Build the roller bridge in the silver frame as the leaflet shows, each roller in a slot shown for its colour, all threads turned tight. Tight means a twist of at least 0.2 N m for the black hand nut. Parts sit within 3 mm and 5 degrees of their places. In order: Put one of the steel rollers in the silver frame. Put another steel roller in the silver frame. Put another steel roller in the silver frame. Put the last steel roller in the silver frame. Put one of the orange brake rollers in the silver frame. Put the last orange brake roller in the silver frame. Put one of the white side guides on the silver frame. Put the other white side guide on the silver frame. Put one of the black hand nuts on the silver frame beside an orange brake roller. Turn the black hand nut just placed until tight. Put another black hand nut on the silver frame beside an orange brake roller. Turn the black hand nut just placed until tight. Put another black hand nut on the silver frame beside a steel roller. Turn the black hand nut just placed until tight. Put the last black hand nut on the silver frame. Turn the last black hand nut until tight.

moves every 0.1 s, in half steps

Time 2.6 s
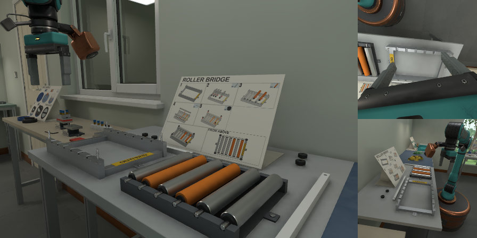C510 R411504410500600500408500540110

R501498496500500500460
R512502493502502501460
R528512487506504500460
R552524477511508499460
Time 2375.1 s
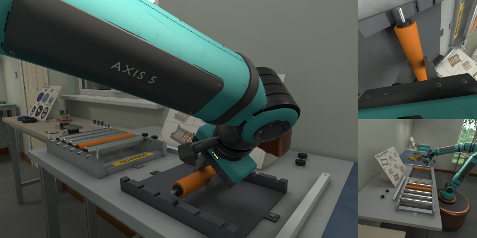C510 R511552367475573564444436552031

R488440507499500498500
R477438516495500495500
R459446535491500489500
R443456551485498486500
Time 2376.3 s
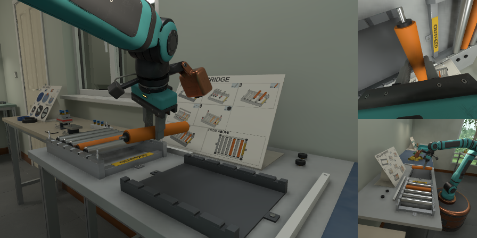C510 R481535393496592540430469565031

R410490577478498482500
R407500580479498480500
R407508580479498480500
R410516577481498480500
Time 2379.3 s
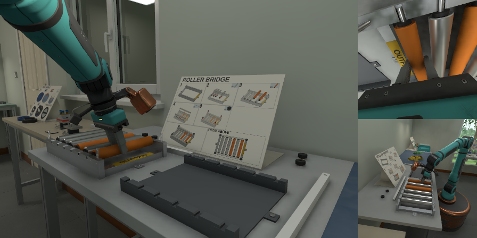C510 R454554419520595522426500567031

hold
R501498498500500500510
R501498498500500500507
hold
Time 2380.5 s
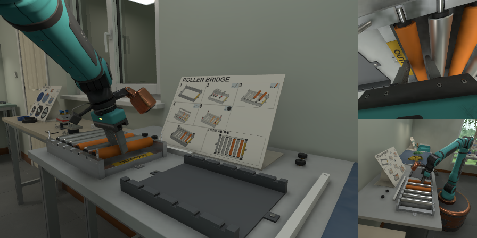C510 R454552419520595522426500567038

R495438486502494501500
R505434491502490501500
R521442499502482501500
R535452508502474499500
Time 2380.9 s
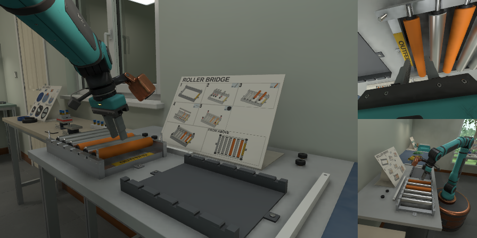C510 R455542418519595525421499562033

R550460516502466499500
R559462520502460499500
R566462524502456499500
R568462523504454499500
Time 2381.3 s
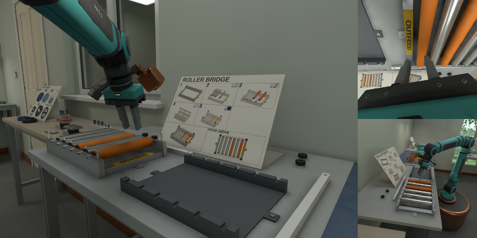C510 R465536422513595529409499541033

R566466522504454499500
R563468521504454499500
R558476524504454499500
R556480524504454499500
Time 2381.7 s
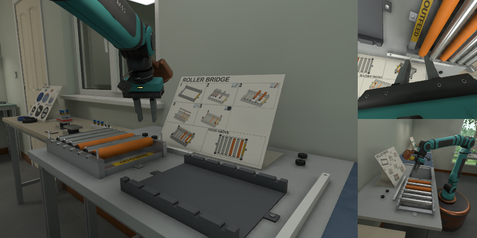C510 R476531426504594534401499514033

R551486524504454499500
R548494523504454499500
R543502524504454499500
R539508523504454501500
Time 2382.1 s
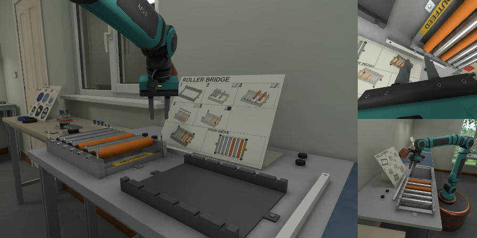C510 R484531430495593536401499487033

R535514522504454501500
R533520524504454501500
R529526522504454501500
R525532523504454501500
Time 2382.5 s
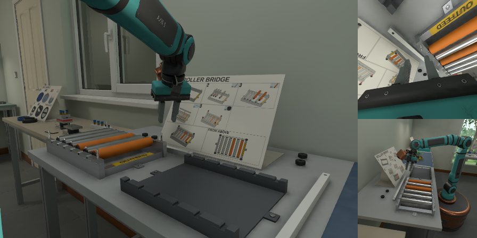C510 R489535435484593534408499460033

R523534523504456501500
R523536523503456503500
R521532520503458503500
R519532520503460503500
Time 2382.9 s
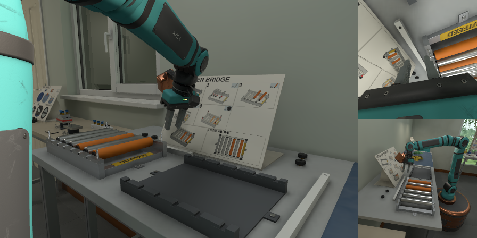C510 R493541439474592531422499437033

R514534516502468501500
R508540515502476501500
R501542511500484500500
R496540507
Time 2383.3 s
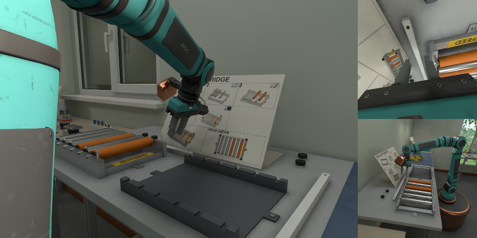C510 R495548442470591528432499427033

R497526503
hold
hold
hold
R484502512
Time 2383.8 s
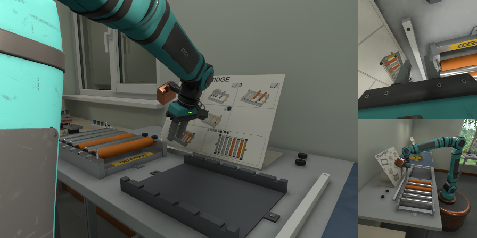C510 R494551442470591527432499426033

R468506526
R453508541
R448510546
R446510547
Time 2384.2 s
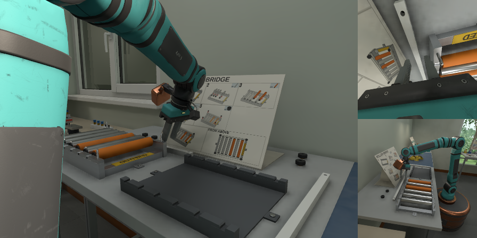C510 R488552448470591527432499426033

R446510547
R446512547
R448514546
R456522540502500501500
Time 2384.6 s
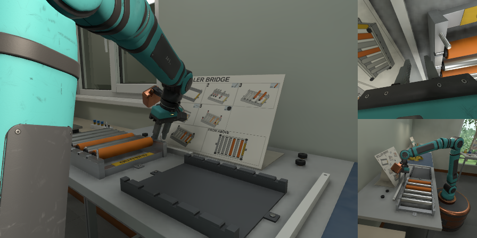C510 R479555456470592527432499426033

R465528528
R479534515
R490534508
R495522503
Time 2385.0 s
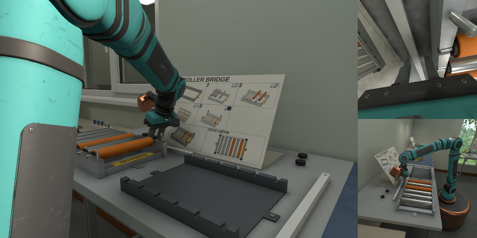C510 R474561461470591527432500426033

hold
R501500498
hold
hold
hold
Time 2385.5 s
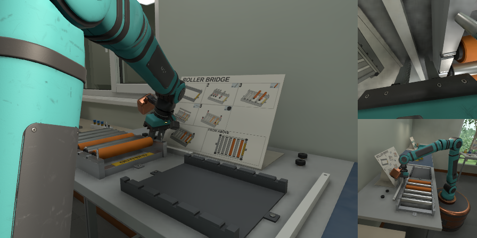C510 R474562461470591528432500426033

R501496498500500500467
hold
hold
hold
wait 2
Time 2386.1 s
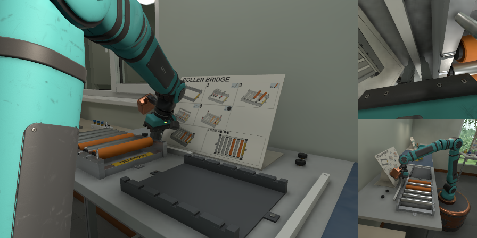C510 R474562461470591527432500426015

R501482498
R499464498
R496446499
R492438500
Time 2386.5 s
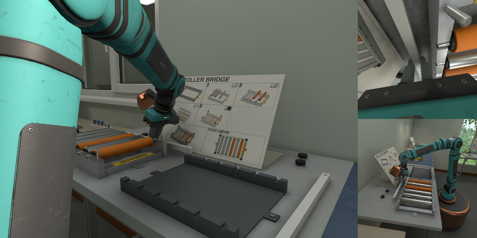C510 R473556461470591527432500426015

R482428503
R471420507
R451414512
R434416513
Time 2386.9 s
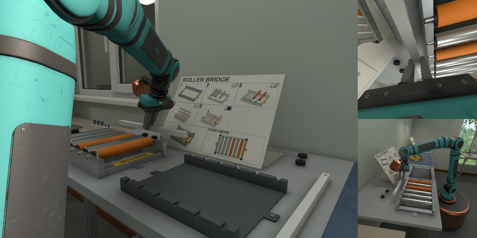C510 R468543462470591527432500426015

R422430514
R420450511
R431480508
R447506504
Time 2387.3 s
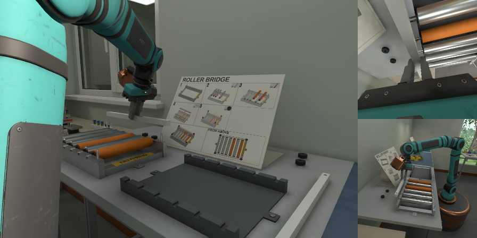C510 R455536465470591527432500426015

R468522502
R484526500
R497520497
hold
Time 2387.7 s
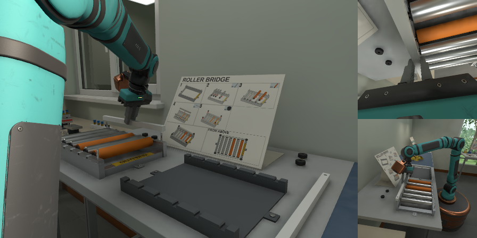C510 R452541465470591527432500426015

hold
R501496498
hold
hold
R501502498
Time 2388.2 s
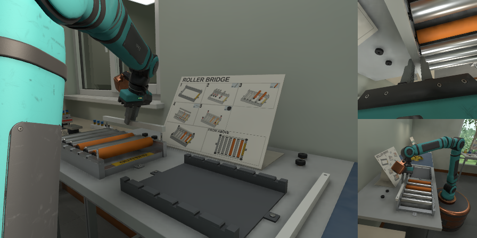C510 R452541465470591527432500426015

R501506498
R501510498
R501510496
R501510496
